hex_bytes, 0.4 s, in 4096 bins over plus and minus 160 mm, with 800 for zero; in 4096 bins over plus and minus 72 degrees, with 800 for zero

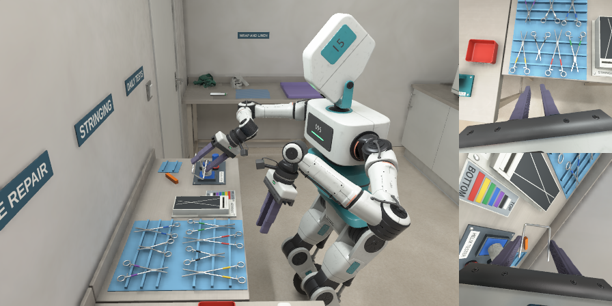R -121 648 1244, -76 65 1, -59 -68 -44, 76. L 102 648 836, -32 94 -8, -24 0 97, 26. Base. Camera 778, 0 43 90, 100 0 0

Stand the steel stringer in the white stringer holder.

C7A7FE5D477A78C3EE7CC800800800800800800CC0800800800
